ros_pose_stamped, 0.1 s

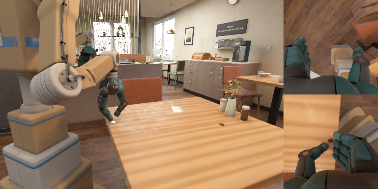R 171 -324 52, 0 1 -100, -71 71 1, 14, tips 0 -21 178, 43 18 183, 14 18 183, -14 18 183, -43 18 183. L 653 242 218, 0 0 -100, 0 -100 0, 156, tips 0 97 180, 43 -93 183, 14 -93 183, -14 -93 183, -43 -93 183. Camera -440 -766 347, 88 40 -26, 42 -91 0
right_pose: {position: {x: 0.1710, y: -0.3237, z: 0.0522}, orientation: {x: 0.384, y: -0.923, z: -0.005, w: 0.000}}
right_gripper: {position: 0.0136}
right_thumb: {thumb_x: 0.0000, thumb_y: -0.0210, thumb_z: 0.1785}
right_index: {index_x: 0.0427, index_y: 0.0185, index_z: 0.1825}
right_middle: {middle_x: 0.0142, middle_y: 0.0185, middle_z: 0.1825}
right_ring: {ring_x: -0.0142, ring_y: 0.0185, ring_z: 0.1825}
right_little: {little_x: -0.0427, little_y: 0.0185, little_z: 0.1825}
left_pose: {position: {x: 0.6531, y: 0.2416, z: 0.2179}, orientation: {x: -1.000, y: 0.000, z: 0.001, w: 0.001}}
left_gripper: {position: 0.1564}
left_thumb: {thumb_x: 0.0000, thumb_y: 0.0966, thumb_z: 0.1802}
left_index: {index_x: 0.0427, index_y: -0.0934, index_z: 0.1834}
left_middle: {middle_x: 0.0142, middle_y: -0.0934, middle_z: 0.1834}
left_ring: {ring_x: -0.0142, ring_y: -0.0934, ring_z: 0.1834}
left_little: {little_x: -0.0427, little_y: -0.0934, little_z: 0.1834}

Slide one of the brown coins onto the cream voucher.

right_pose: {position: {x: 0.1695, y: -0.3232, z: 0.0477}, orientation: {x: 0.383, y: -0.924, z: -0.005, w: 0.004}}
right_gripper: {position: 0.0201}
right_thumb: {thumb_x: 0.0000, thumb_y: -0.0250, thumb_z: 0.1801}
right_index: {index_x: 0.0427, index_y: 0.0210, index_z: 0.1832}
right_middle: {middle_x: 0.0142, middle_y: 0.0210, middle_z: 0.1832}
right_ring: {ring_x: -0.0142, ring_y: 0.0210, ring_z: 0.1832}
right_little: {little_x: -0.0427, little_y: 0.0210, little_z: 0.1832}
left_pose: {position: {x: 0.6532, y: 0.2417, z: 0.2179}, orientation: {x: -1.000, y: 0.000, z: 0.001, w: 0.001}}
